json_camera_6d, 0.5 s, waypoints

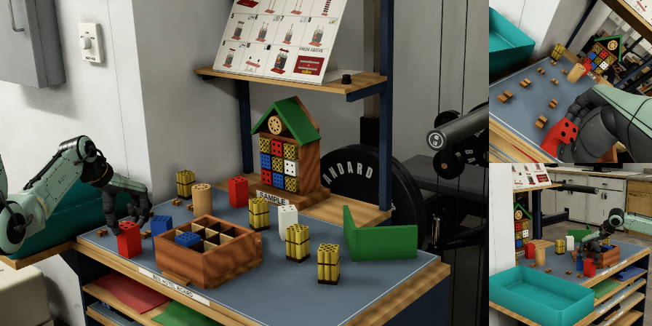R -299 157 1702, 6 95 32, 70 -27 67, 43, tips 20 24 149, 31 86 150, 8 85 150, -14 48 80. Base. Camera 1473, -6 -95 -32
{"arm": {"position": [-0.299, 0.157, 1.702], "rotation": [-0.716, -0.183, 0.674, 0.696, -0.270, 0.666], "gripper": 0.043, "thumb": [0.020, 0.024, 0.149], "index": [0.031, 0.086, 0.150], "middle": [0.008, 0.085, 0.150], "ring": [-0.014, 0.048, 0.080]}, "base": [0.000, 0.000, 0.000]}

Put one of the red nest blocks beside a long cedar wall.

{"arm": {"position": [-0.299, 0.157, 1.702], "rotation": [-0.712, -0.174, 0.680, 0.699, -0.274, 0.661], "gripper": 0.025, "thumb": [0.021, 0.039, 0.146], "index": [0.030, 0.079, 0.149], "middle": [0.008, 0.078, 0.148], "ring": [-0.014, 0.048, 0.076]}, "base": [-0.001, 0.000, 0.000]}
